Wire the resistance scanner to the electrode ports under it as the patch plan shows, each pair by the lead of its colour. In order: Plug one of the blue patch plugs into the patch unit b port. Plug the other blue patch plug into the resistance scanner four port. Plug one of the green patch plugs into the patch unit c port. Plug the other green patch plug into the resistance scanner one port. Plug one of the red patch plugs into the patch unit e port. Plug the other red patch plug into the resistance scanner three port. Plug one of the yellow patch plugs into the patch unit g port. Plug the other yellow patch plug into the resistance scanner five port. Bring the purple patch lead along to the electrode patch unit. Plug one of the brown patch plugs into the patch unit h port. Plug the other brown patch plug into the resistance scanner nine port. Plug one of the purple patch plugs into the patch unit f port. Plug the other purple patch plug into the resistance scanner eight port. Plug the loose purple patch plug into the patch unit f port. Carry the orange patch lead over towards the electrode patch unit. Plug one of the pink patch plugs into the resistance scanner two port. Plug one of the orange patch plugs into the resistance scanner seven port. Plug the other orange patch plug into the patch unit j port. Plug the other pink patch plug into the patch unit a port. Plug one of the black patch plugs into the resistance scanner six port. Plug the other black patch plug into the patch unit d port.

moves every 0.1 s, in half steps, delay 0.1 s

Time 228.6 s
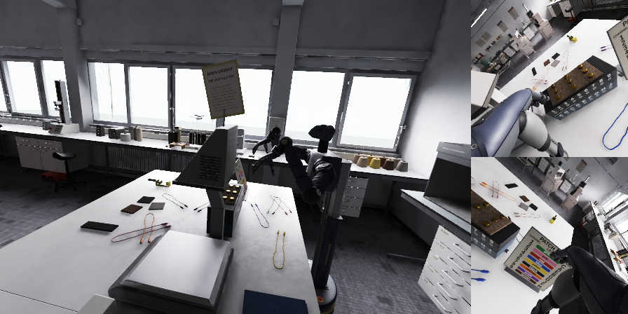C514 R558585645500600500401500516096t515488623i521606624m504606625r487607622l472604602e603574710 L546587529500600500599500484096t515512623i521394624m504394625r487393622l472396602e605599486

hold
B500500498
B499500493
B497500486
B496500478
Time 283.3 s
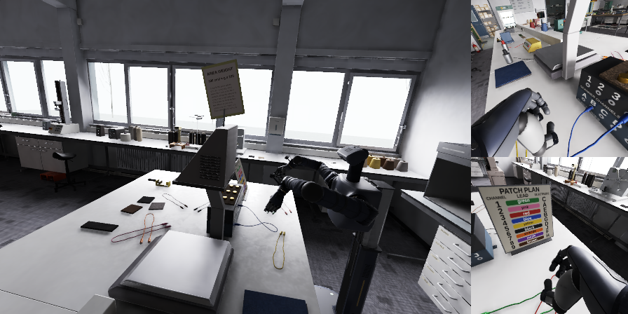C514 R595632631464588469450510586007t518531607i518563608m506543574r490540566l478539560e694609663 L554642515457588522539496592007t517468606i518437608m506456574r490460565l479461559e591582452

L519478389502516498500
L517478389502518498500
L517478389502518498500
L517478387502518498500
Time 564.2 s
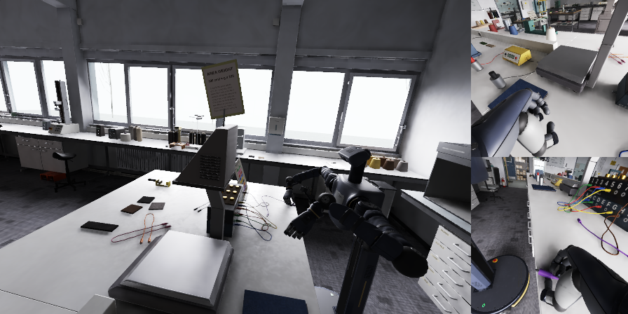C514 R631686618535588469434500425005t518532606i518561608m506543574r490540566l478540559e702617659 L567629447475588541574490566007t517468607i518437608m506456574r490460566l478461559e650610386

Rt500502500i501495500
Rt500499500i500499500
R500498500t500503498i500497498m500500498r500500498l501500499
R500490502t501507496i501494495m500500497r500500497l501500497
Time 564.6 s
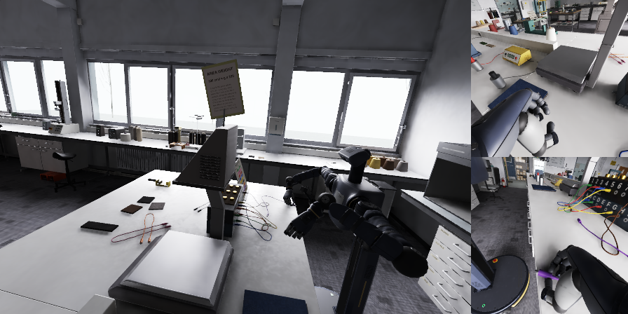C514 R631685618535588469434500425003t517533606i519558608m506543574r490540566l478540559e702617659 L567629447475588541574490566007t517468607i518437608m506456574r490460566l478461559e650610386

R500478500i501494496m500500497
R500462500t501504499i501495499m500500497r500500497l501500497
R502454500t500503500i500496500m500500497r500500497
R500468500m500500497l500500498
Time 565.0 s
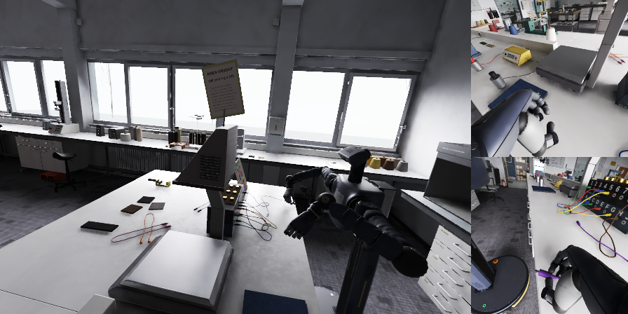C514 R631681618535589469434500425001t518534605i519557607m506543570r490540563l479540556e703617658 L567629447475588541574490566007t517468607i518437608m506456574r490460566l478461559e650610386

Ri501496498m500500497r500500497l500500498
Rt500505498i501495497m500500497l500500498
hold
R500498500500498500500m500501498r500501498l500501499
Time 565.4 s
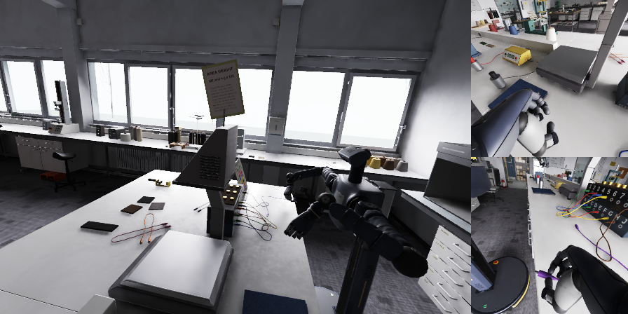C514 R631677618535589469434500425001t517534606i519557608m506544566r490540559l479540554e705617658 L567629447475588541574490566007t517468607i518437608m506456574r490460566l478461559e650610386

R495490497500488500500
R489482493500474500500
R480472489498458500500t501505498m500500499r500502499l500501499
R474464488498446500500
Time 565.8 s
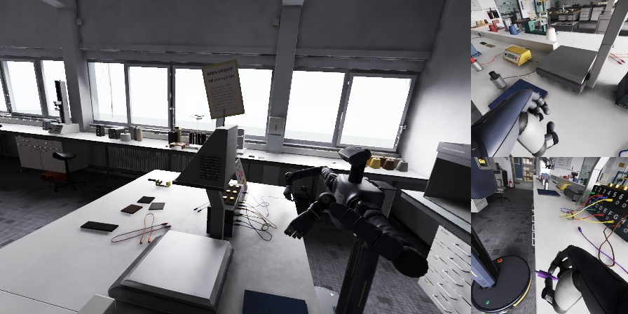C514 R631675618538589473441500419001t517534606i518557608m506544565r490541558l479541552e700616659 L568629447475588541574490566007t517468607i518437608m506456574r490460566l478461559e650610386

R472460486498440500500
R473460484498438498500
R473462482498438498500
R469466482498440500500
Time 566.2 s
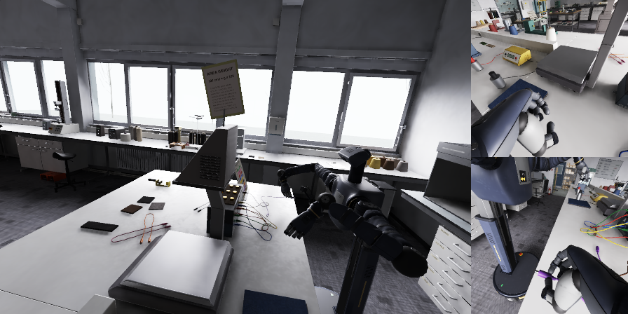C514 R625667615546588490481499402001t518534606i518557608m506544564r490542557l478541552e679610660 L567629447475588541574490566007t517468607i518437608m506456574r490460566l478461559e650610386

R465470479498440500500e398468476
R458476476500440498500
R449482471500440498500
R443490468500440498500
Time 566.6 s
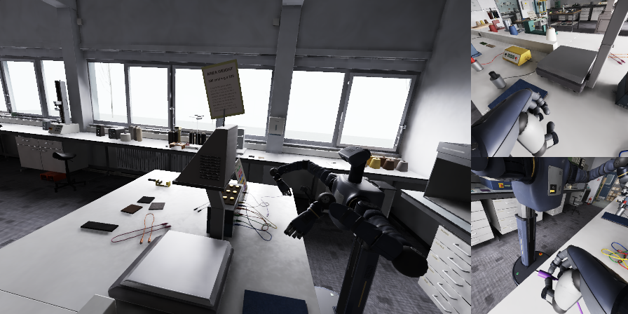C514 R617660612546588510527497404001t518534606i518557608m506544564r490542557l478541552e657604655 L568629447475588541574490566007t517468607i518437608m506456574r490460566l478461559e650610386

R440494464500440498500
R438496464500440498500
R438496464500440498500e406482420
R438496464500440498500e418480417
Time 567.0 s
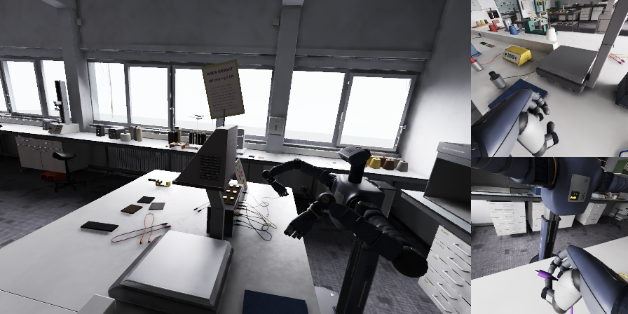C514 R604658605538588529566496425001t518534606i518557608m506544564r490542557l478541552e633602642 L567629447475588541574490566007t517468607i518437608m506456574r490460566l478461559e650610386

R436496465500440500500e427474411
R438498464498440498500t500506498i501494497e436460402
R439496466500438498500t500507497i501493496m500501499r499501499e445452395
R439496466500438500500t501508497i502492496e457460399
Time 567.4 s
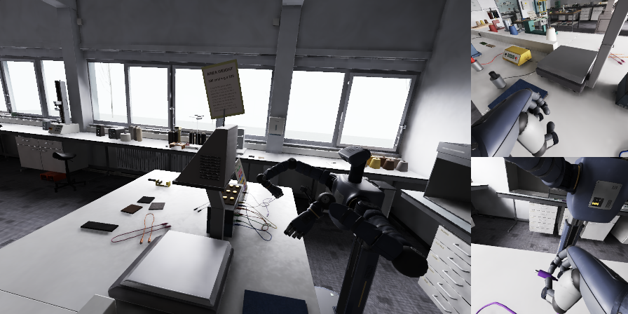C514 R590658598523588542592494462001t518534606i518557608m506544564r490542557l478541552e617595622 L567629447475588541574490566007t517468607i518437608m506456574r490460566l478461559e650610386

R439494466498440500500t501509496i502491495l500500499e467472408
R439496468498440498500t501510495i502490494e477484422
R441496470500438498500e480492432
R443498472500438498500e486494443
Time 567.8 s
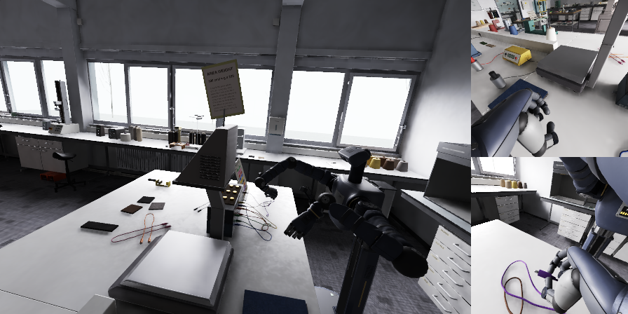C514 R577657592506588548600493501002t518535607i519557608m506545563r490543556l478542551e609589602 L567629446475588541574490566007t517468607i518437608m506456574r490460566l478461559e650610386

R448496475498438500500
R453494480500440500500
R460494486500440498500
R464494491500440498500
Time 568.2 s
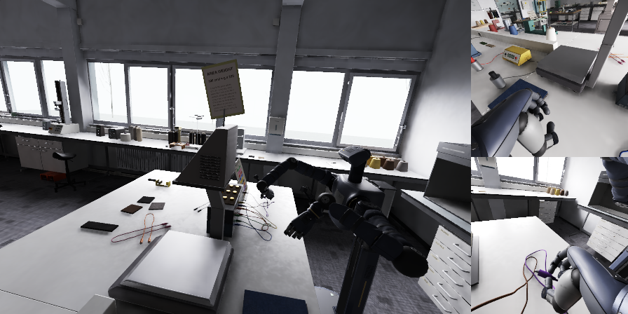C514 R563656585483588544586491551001t518535607i518557608m506545563r490543556l478541551e607587592 L567629446475588541574490566007t517468607i518437608m506456574r490460566l478461559e650610386

R467492493500438498500t501508496i502491495
R467492495500440498500t500505497i501494496
R459494496500440498500i501494497
R449494499500442498500t500505498i501495497e508498531
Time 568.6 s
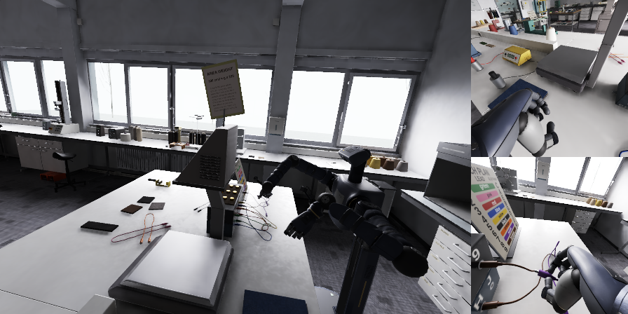C514 R554654583467588532554490584002t518534607i519557608m506545563r490543556l478541551e609582593 L567629447475588541574490566007t517468607i518437608m506456574r490460566l478461559e650610386

R444496504500458498500e500520530
R443500510500478500500t501506497i501494496
R445502512500492500500t501507497i501493496
R451504509t501508496i502492495e486530490
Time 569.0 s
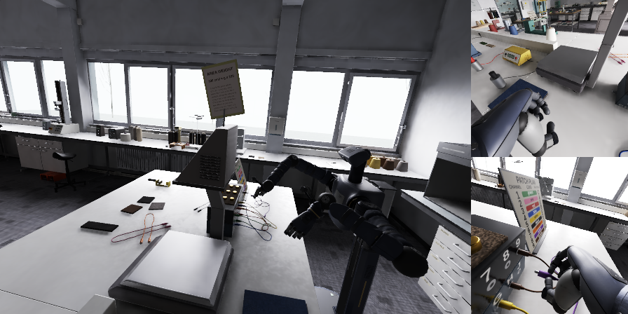C514 R542653583460589521525489596002t517534607i519556608m506545563r490543556l478541551e609584598 L568629447475588541574490566007t517468607i518437608m506456574r490460566l478461559e650610386

R460502506500500502500t501509496i502491495e489530495
R473502506t501508496i502492495e491524495
R487500506t501507497i501493496
R496500503t500505498i500495497
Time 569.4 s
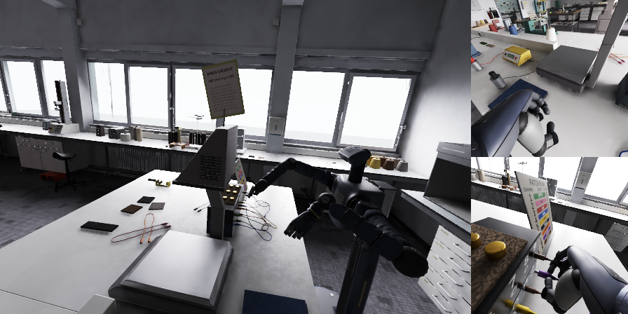C514 R533654585459589520524489596002t518534607i519556608m506545563r490543556l478541551e607590596 L567629446475588541574490566007t517468607i518437608m506456574r490460566l478461559e650610386

hold
hold
Rl501500501
hold
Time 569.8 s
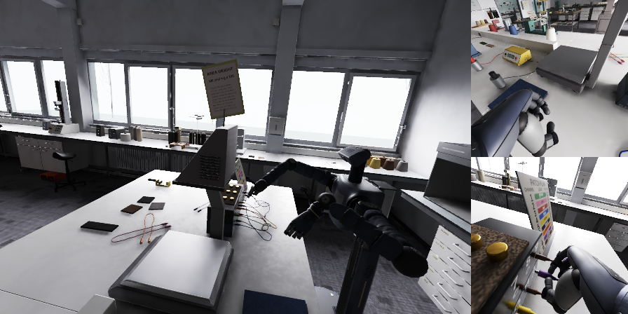C514 R533654585459589520524489596002t517534607i518557608m506545563r490543556l478541551e607590596 L567629446475588541574490566007t517468607i518437608m506456574r490460566l478461559e650610386

R496498501
R490498499
R488500500 L500500500
R488500500
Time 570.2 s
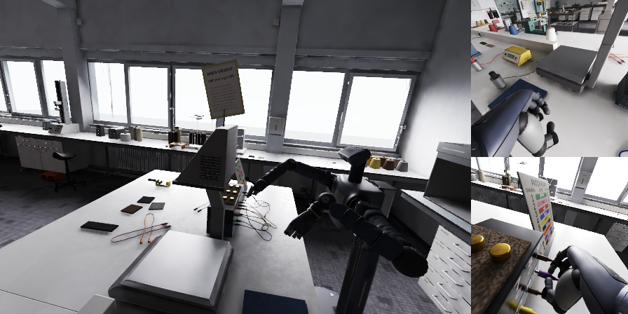C514 R531654585459589520524489596002t517534607i518557608m506545563r490543556l478542551e606591595 L567629447475588541574490566007t517468607i518437608m506456574r490460566l478461559e650610386

R490500501
R490500503
hold
hold
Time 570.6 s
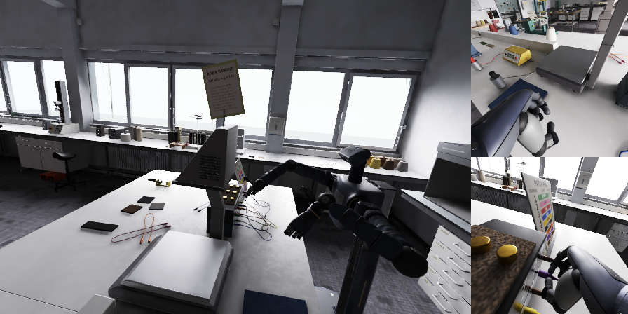C514 R529654585459589520524489596002t517534607i518557608m506545563r490543556l478542551e606592593 L567629447475588541574490566007t517468607i518437608m506456574r490460566l478461559e650610386

R498500500
hold
hold
Rt501505498m500500501
Rt502508496i502492496m500499501r500499501
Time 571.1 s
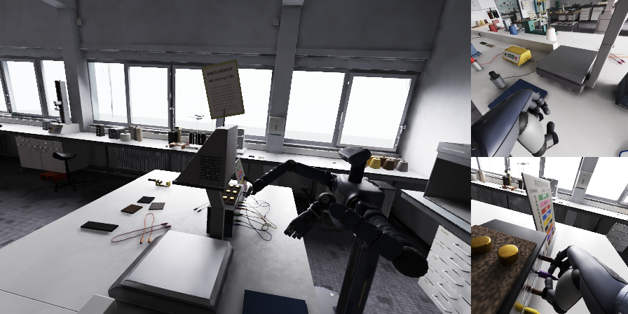C514 R529654585459589520524489596002t517534607i518557608m506545563r490543556l478542551e606592593 L567629446475588541574490566007t517468607i518437608m506456574r490460566l478461559e650610386

R496498503t502512494i502489494
R492498503t503515492i503486491
R488500504t503517490i503484489m500500499r500501499
R486500504t503519489i504482488l500500499
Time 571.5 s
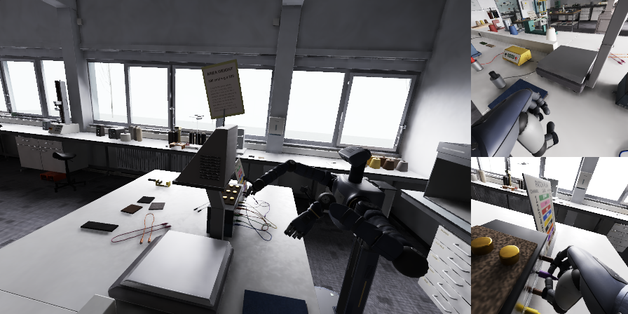C514 R528654585459589520524489596001t517534606i518556608m506544564r490542557l478541552e606592593 L568629446475588541574490566007t517468607i518437608m506456574r490460566l478461559e650610386

R485500506t504521487i505481486m500501499
R483502506i504480485
R481500507t505521487
R479500507
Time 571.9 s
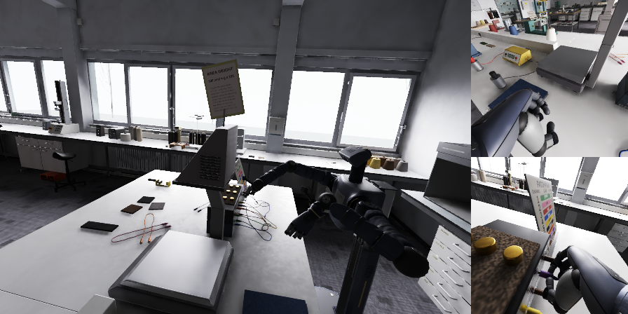C514 R527654585459589520524489596001t515535606i518557609m506545563r490543556l478541551e605593592 L568629446475588541574490566007t517468607i518437608m506456574r490460566l478461559e650610386

R479502509
R483502506500500500500
R483502508
R485502508
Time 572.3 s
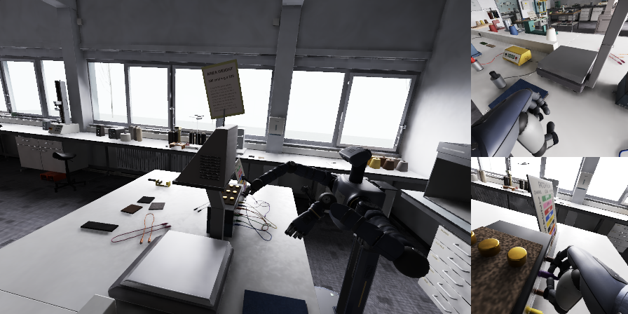C514 R526654585459589520524489596001t514535605i519557609m506545563r490543556l478541551e605594590 L568629446475587541574490566007t517468607i518437608m506456574r490460566l478461559e650610386

R493502505
R495502505
R495502505
hold
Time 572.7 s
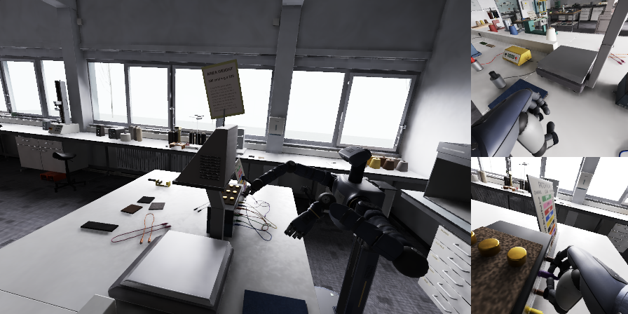C514 R526654585459589520524489597001t515535606i519557609m506545563r490543556l478541551e605594591 L568629446475588541574490566007t517468607i518437608m506456574r490460566l478461559e650610386

hold
R496502503t503511494i502489493
R498500500500500500500t499500500i500499500
Rt500498500i500501500
R500500500t500497500i500503500
